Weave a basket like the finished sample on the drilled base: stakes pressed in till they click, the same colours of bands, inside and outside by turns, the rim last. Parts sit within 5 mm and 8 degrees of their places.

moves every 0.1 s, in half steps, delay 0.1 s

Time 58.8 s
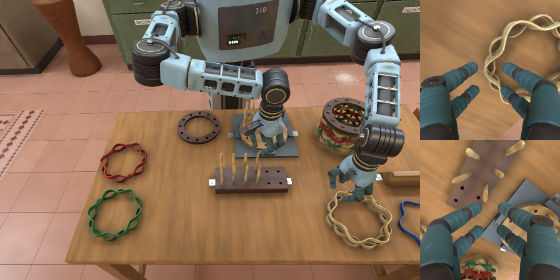C549 R533649369500600501445499583020t519482631i519518632m481517631r481482631e459582385 L590665340500600500549500413030t519524631i519477631m481477631r481523631e607591413

R498602500
R498576502
R498554502
R498534502
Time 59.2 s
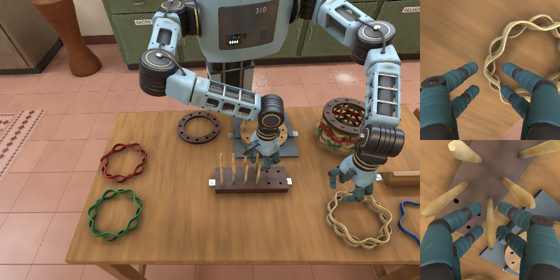C549 R532667367500600500444499583020t519482631i519518632m481517631r481482631e461590385 L590665340500600500549500413030t519524631i519477631m481477631r481523631e607591413

hold
hold
hold
hold
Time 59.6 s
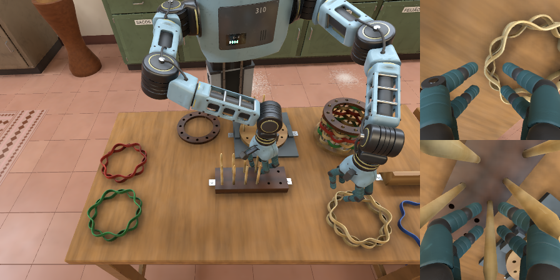C549 R532670367500600500444500583020t519482631i519518632m481517631r481482631e462591385 L590665340500600500549500413030t519524631i519477631m481477631r481523631e607591413

hold
hold
R500500502
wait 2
Rt500505500i500494500m500495500r500505500
hold
Rt500505500i500494500m500495500r500505500
Rt500505500i500494500m500495500r500505500
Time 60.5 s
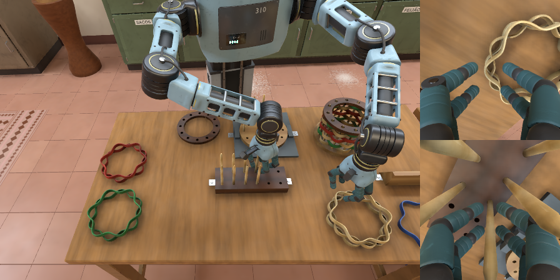C549 R532671367500600500444500583013t519485631i519515632m481515631r481485631e462591385 L590665340500600500549500413030t519524631i519477631m481477631r481523631e607591413

Rt500505500i500494500m500495500r500505500
Rt500505500i500494499m500495500r500505500
Rt500501500i500499499m500495500r500505500
Rt500500499m500495500r500505500
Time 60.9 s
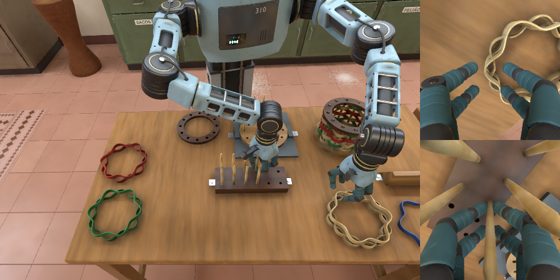C549 R532670367500600500444500583005t518490632i519511632m481509631r481491631e462591385 L590665340500600500549500413030t519524631i519477631m481477631r481523631e607591413

Rt500504498i500493497m500497498r500503498
Rt500508497i500488495m500493496r500507496
Rt500510496i500483493m500489494r500511494
Rt500510496m500489494
R498488502
R498466502
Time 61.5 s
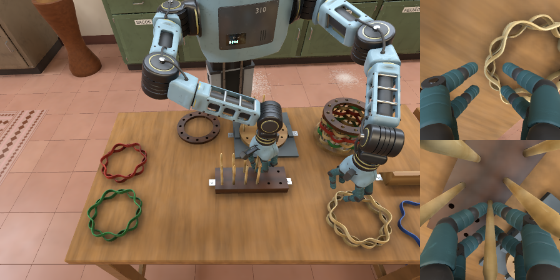C549 R532671367500600500444500583003t518491631i519510631m481506630r481494630e462591385 L590665340500600500549500413030t519524631i519477631m481477631r481523631e607591413

R500436502
R500406502
R501382504
R502366510
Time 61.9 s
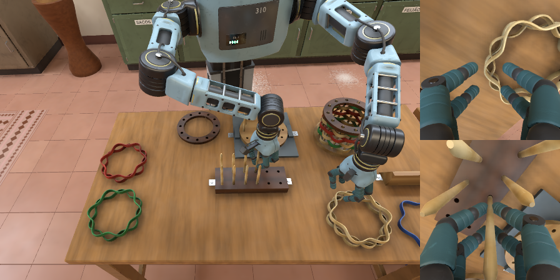C549 R532663367500600500444500583003t518491631i519510632m481506630r481494630e460587385 L590665340500600500549500413030t519524631i519477631m481477631r481523631e607591413

R510374533502506500500
R523400567502518500500
R537434601502528500500
R546464624502536502500
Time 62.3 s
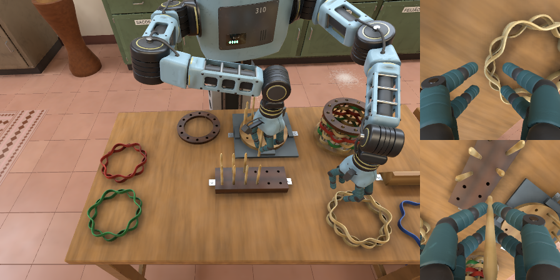C549 R535642373501600500448501585003t518491631i519510632m481506630r481494630e460577385 L590665340500600500549500413030t519524631i519477631m481477631r481523631e607591413

R550484635500538502500
R551494641502540502500e562482503
R551498643502540500500
R551500643502540500500
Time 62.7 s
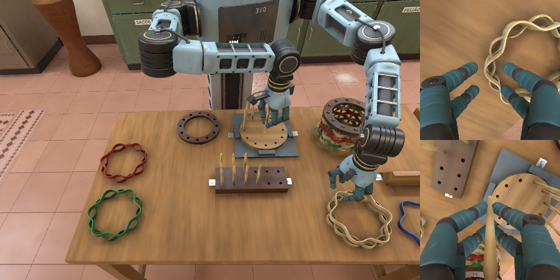C549 R542639390500600499464501593003t518491631i519510632m481506630r481494630e466575385 L590665340500600500549500413030t519524631i519477631m481477631r481523631e606591413

R551502643502540500500
R551502643502540500500
R548518633502538500500
R542548616502534500500
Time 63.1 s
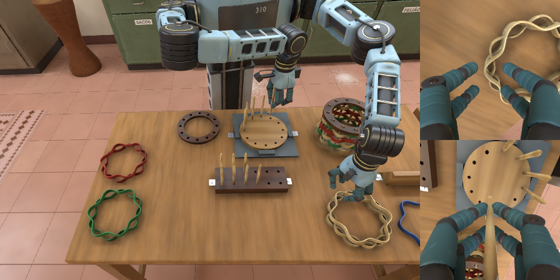C549 R550639412500600499485500599003t518491631i519510632m481506630r481494630e479572387 L590665340500600500549500413030t519524631i519477631m481477631r481523631e606591413

R531580588502526500500
R518604554
R507606527
R500590512
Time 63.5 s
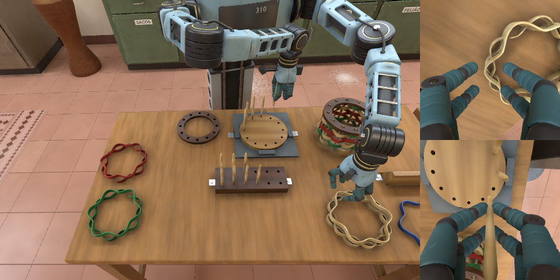C549 R556649427499600500500500600003t518491631i519510632m481506630r481494630e492576391 L590665340500600500549500413030t519524631i519477631m481477631r481523631e606591413

R497564505
R496536503500500498500
hold
R498506502
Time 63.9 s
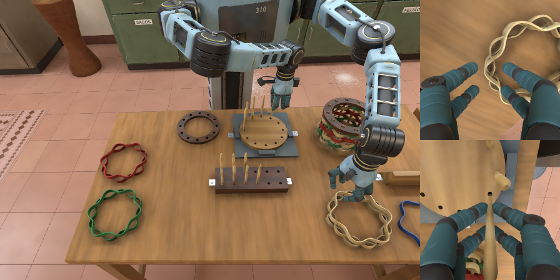C549 R556661428499600500501500600003t518491631i519510632m481506630r481494630e494581391 L590665340500600500549500413030t519524631i519477631m481477631r481523631e606591413

hold
R498500502
hold
R496504503
R496514503
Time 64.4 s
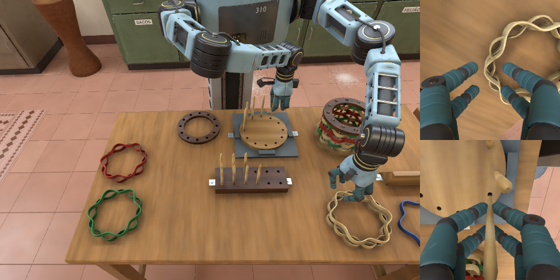C549 R556662429500600500501500600003t518491631i519510632m481506630r481494630e494582391 L590665340500600500549500413030t519524631i519477631m481477631r481523631e606591413

R496522503
R496524501
R496522501
R498524500
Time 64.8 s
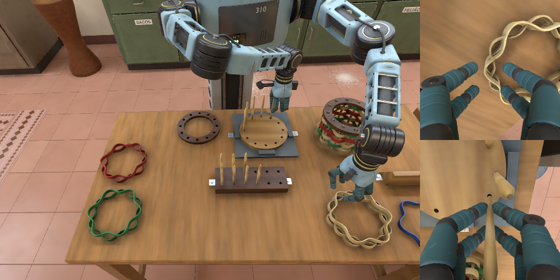C549 R556665429500600500501500600003t518491631i519510632m481506630r481494630e495583391 L590665340500600500549500413030t519524631i519477631m481477631r481523631e606591413

R498524502
R498524502
R498522502
hold
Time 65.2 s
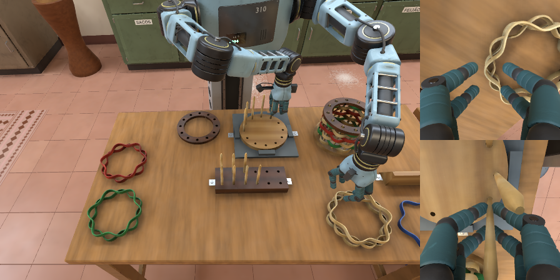C549 R556668429500600500501500600002t518491631i519509631m481506630r481494630e495585392 L590665340500600500549500413030t519524631i519477631m481477631r481523631e606591413

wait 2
R498504500t500507497i500488495m500492496r500508496
R498502500t500502499i500496499m500497499r500503499
R498498500t500499500i500501500m500501500r500499500
R498492500t500497500i500503500m500503500r500497500
R496472501t500495500i500505500m500505500r500495500
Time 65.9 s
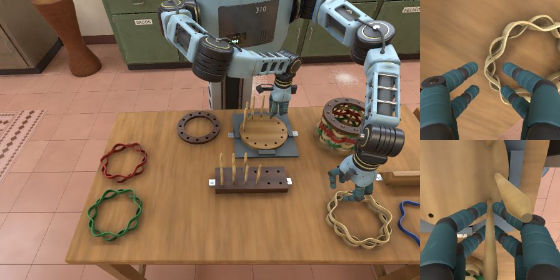C549 R556669429499600500501500600004t518490631i519510632m481507630r481493630e496585392 L590665340500600500549500413030t519524631i519477631m481477631r481523631e606591413

R496446503t500492500i500508499m500509500r500491500
R498412502t500495500i500506499
R498386500m500506501r500494501
R493372487i500501500
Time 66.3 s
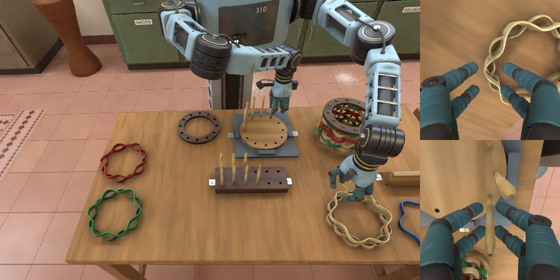C549 R556662429500600500501500600018t518483631i519517631m481514630r481486630e494582391 L590665340500600500549500413030t519524631i519477631m481477631r481523631e606591413

R488372470500502500500m500502501
R478402435500504500500r500499500
R467438400500508500500m500501500r500499500
R460470375500510502500
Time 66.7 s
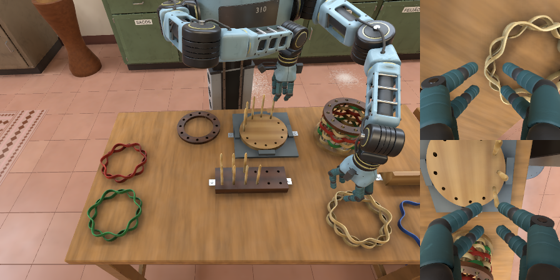C549 R555643424501600500502500600019t518482631i519518631m481517631r481483631e488573390 L590665340500600500549500413030t519524631i519477631m481477631r481523631e606591413

R456488362500512502500
R455498360500512500500
R455500360498512500500
R453502358498512500500
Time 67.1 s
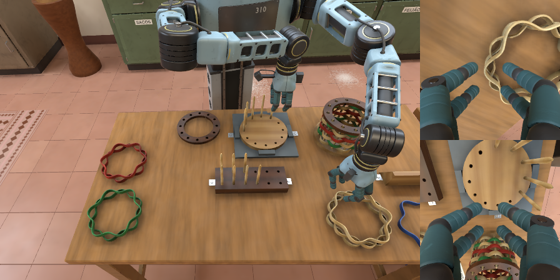C549 R548640401500600501508499600019t518482631i519518631m481517631r481483631e472574386 L590665340500600500549500413030t519524631i519477631m481477631r481523631e606591413

R453502358498512500500
R453502358498512500500
R455502358498512500500
R455504358498512500500
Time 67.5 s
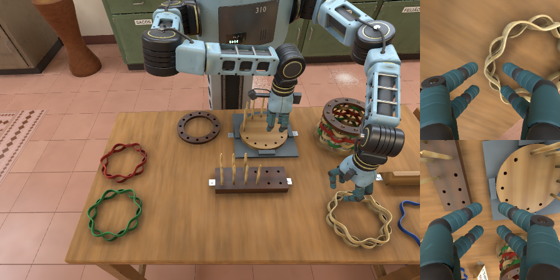C549 R541640379501600501515499599019t518482631i519518631m481517631r481483631e464576385 L590665340500600500549500413030t519524631i519477631m481477631r481523631e606591413

R456510362498512500500
R462540383498510500500
R470574408498508500500
R481606443
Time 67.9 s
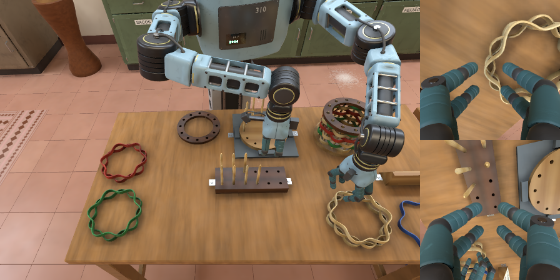C549 R535642360500600501520499598019t518482631i519518631m481517631r481483631e463578385 L590665340500600500549500413030t519524631i519477631m481477631r481523631e607591413

R489624472496504501500
R496620491
R498604500
R500578502
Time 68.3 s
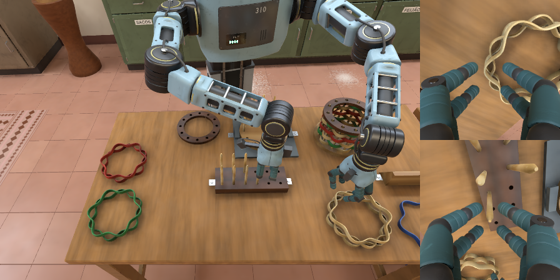C549 R533661352500600501523499597019t518482631i519518631m481517631r481483631e466589385 L590665340500600500549500413030t519524631i519477631m481477631r481523631e607591413

R501556504e516526501
R501534504e509510502
hold
hold
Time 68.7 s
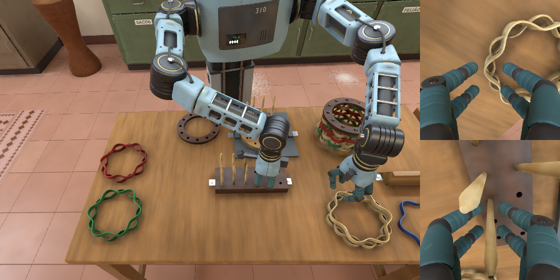C549 R533670352500600500523500597019t518482631i519518631m481517631r481483631e467591385 L590665340500600500549500413030t519524631i519477631m481477631r481523631e607591413

hold
hold
R498496502
R498494502
R496492503
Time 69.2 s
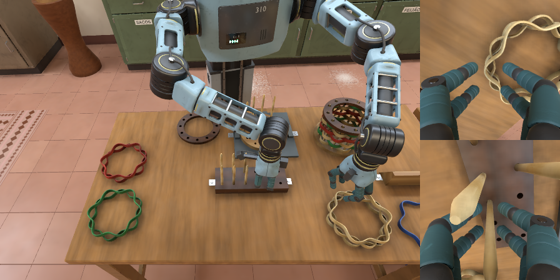C549 R533670352500600500523500597019t518482631i519518631m481517631r481483631e467591385 L590665340500600500549500413030t519524631i519477631m481477631r481523631e606591413

R494494503
R494500503
R496506503
hold
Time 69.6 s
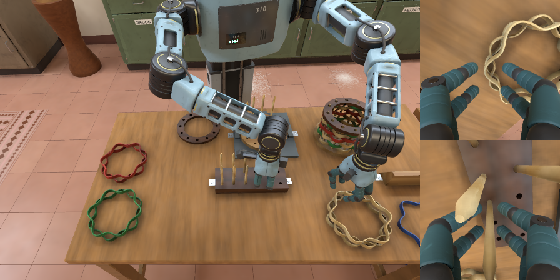C549 R532670352500600500523500597019t518482631i519518631m481517631r481483631e467591385 L590665340500600500549500413030t519524631i519477631m481477631r481523631e606591413

hold
hold
R498496502
R500494502
R502492500
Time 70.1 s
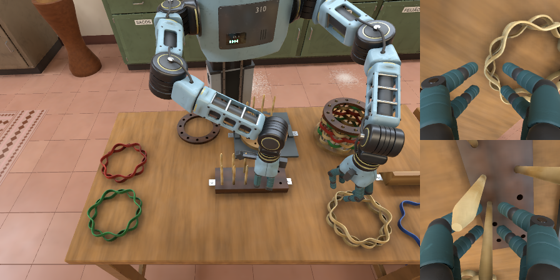C549 R532670353500600500523500597019t518482631i519518631m481517631r481483631e467591385 L590665340500600500549500413030t519524631i519477631m481477631r481523631e606591413

hold
R502500500
R500504502
R500506502
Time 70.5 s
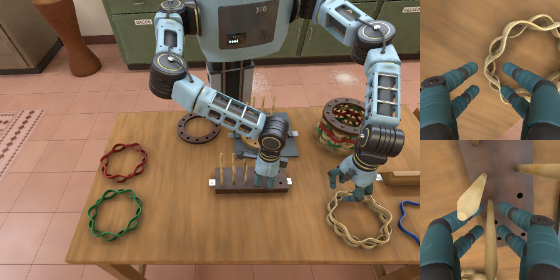C549 R533670352500600500523500597019t518482631i519518631m481517631r481483631e467591385 L590665340500600500549500413030t519524631i519477631m481477631r481523631e606591413

hold
hold
hold
R498496502
R500494502
